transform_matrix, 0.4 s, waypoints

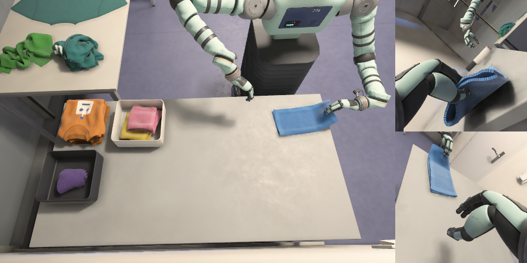R 420 -277 902, 5 6 -100, 61 79 7, 33, tips 12 16 104, 18 62 106, 3 62 105. L 474 113 818, 11 -67 -74, -11 73 -68, 3, tips 13 -32 104, 17 -47 105, 3 -48 104. Base. Camera 1005 -472 1797, -42 -1 -91, 3 100 -3
right matrix: -0.789 0.613 0.048 0.420 0.615 0.787 0.056 -0.277 -0.003 0.073 -0.997 0.902; gripper: 0.033; thumb: 0.012 0.016 0.104; index: 0.018 0.062 0.106; middle: 0.003 0.062 0.105
left matrix: -0.988 -0.109 0.107 0.474 -0.152 0.727 -0.669 0.113 -0.005 -0.678 -0.735 0.818; gripper: 0.003; thumb: 0.013 -0.032 0.104; index: 0.017 -0.047 0.105; middle: 0.003 -0.048 0.104
base: 0.000 0.000 0.000

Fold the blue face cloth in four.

right thumb: 0.013 0.016 0.104; index: 0.018 0.061 0.106
left matrix: -0.990 -0.120 0.076 0.475 -0.142 0.818 -0.557 0.101 0.005 -0.562 -0.827 0.832; gripper: 0.000; thumb: 0.015 -0.047 0.098; index: 0.017 -0.038 0.101; middle: 0.003 -0.045 0.103
